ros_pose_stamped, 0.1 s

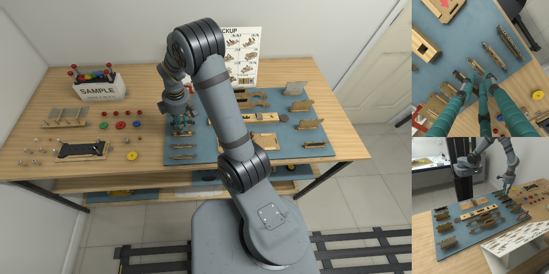R 519 242 83, 0 0 -100, -100 0 0, 28. Base. Camera 10 165 775, 54 -3 -84, -6 -100 0
pose: {position: {x: 0.5187, y: 0.2423, z: 0.0826}, orientation: {x: -0.707, y: 0.707, z: 0.000, w: 0.001}}
gripper: {position: 0.0275}
base: {forward: 0.0000, left: 0.0000, turn_left: 0.000}

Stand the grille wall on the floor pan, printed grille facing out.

pose: {position: {x: 0.5196, y: 0.2412, z: 0.0731}, orientation: {x: -0.707, y: 0.707, z: 0.000, w: 0.001}}
